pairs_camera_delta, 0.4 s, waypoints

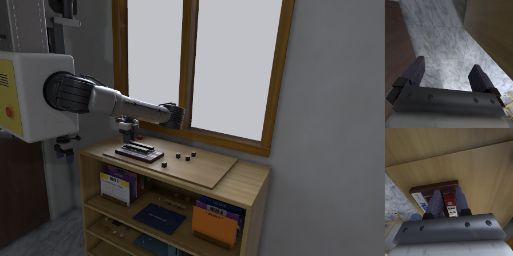R -331 65 1310, -6 95 29, 46 -23 86, 29. L -731 174 1431, -6 95 29, 81 22 -54, 94. Base. Camera 1326, 6 -95 -29

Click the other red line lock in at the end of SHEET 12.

R: position x=+2 y=-27 z=-6 rotation rx=+0.1 ry=-0.1 rz=+0.1 | L: position x=+0 y=+0 z=+0 | base forward=+0 left=+0 turn_left=+0.0
